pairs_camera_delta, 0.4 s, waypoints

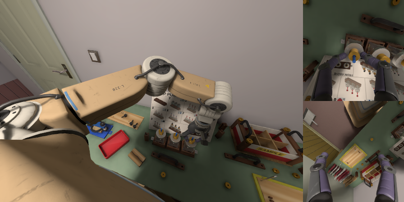R 407 243 126, 1 74 67, -38 -62 69, 126, tips 0 -74 146, 0 74 147. L 214 202 527, 1 74 67, -100 -5 7, 34, tips 0 25 146, 0 -25 146. Base. Head 38 42. Camera 622, 0 -74 -67

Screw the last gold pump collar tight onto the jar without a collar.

R: position x=+0 y=+0 z=+1 rotation rx=+0.0 ry=-0.1 rz=+0.0 thumb thumb_x=+0 thumb_y=+0 thumb_z=+0 index index_x=+0 index_y=+0 index_z=+0 | L: position x=+0 y=+1 z=+1 rotation rx=+0.0 ry=-7.5 rz=-6.6 grip=-1 thumb thumb_x=+0 thumb_y=+0 thumb_z=-1 index index_x=+0 index_y=+1 index_z=+0 | base forward=+0 left=+0 turn_left=+0.0 | head pan=+0.2 tilt=+0.2
